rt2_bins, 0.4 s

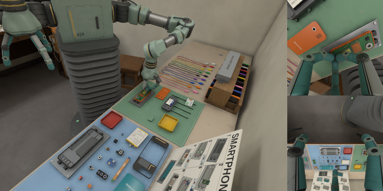R 389 -229 314, 0 0 -100, 0 100 0, 142, tips 0 -82 147, 71 41 147, -71 41 147. L 380 239 33, 0 0 -100, 51 -86 0, 6, tips 0 11 133, 10 -5 134, -10 -5 133. Base. Camera 981 -130 584, -66 38 -65, 45 89 6

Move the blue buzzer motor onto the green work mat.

0 128 128 128 128 128 128 0 128 128 128 128 128 128 128 128 128 129 128 131 128 128 128 242 128 128 128 128 128 128 128 128 128 128 128 128
